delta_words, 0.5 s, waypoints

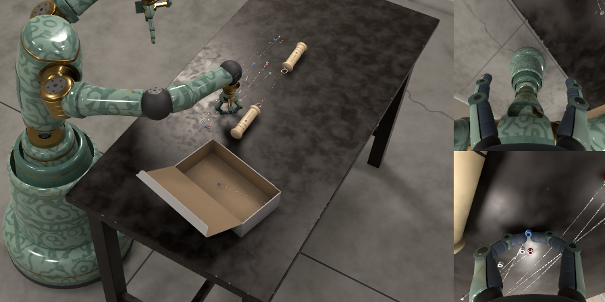R 50 1479 1398, 0 100 0, -99 0 -13, 3, tips 0 -8 84, 0 6 85. L -183 1269 1529, 0 100 0, 25 0 -97, 83, tips 0 50 96, 0 -49 97. Camera 1477, 2 76 65, 100 -3 0

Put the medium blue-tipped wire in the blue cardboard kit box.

R left 9 near 17 close 3t500502499i500497498 L right 0
